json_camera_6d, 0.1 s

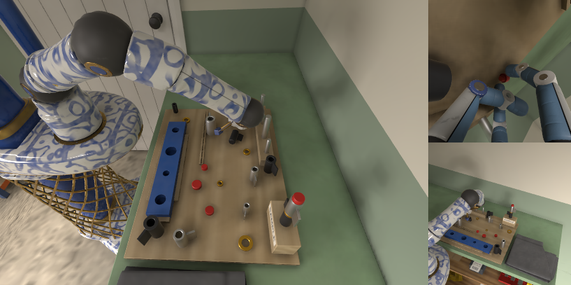R 88 -96 774, 1 -9 100, -8 -99 -9, 32, tips 0 28 102, 16 9 146, -22 12 147. Base. Camera 1402, -4 -65 -76
{"arm": {"position": [0.088, -0.096, 0.774], "rotation": [-0.997, 0.076, 0.020, -0.077, -0.993, -0.093], "gripper": 0.032, "thumb": [0.000, 0.028, 0.102], "index": [0.016, 0.009, 0.146], "middle": [-0.022, 0.012, 0.147]}, "base": [0.000, 0.000, 0.000]}

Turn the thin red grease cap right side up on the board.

{"arm": {"position": [0.088, -0.096, 0.774], "rotation": [-0.997, 0.076, 0.020, -0.078, -0.993, -0.093], "gripper": 0.035, "thumb": [0.000, 0.028, 0.103], "index": [0.017, 0.010, 0.146], "middle": [-0.025, 0.014, 0.146]}, "base": [0.000, 0.000, 0.000]}
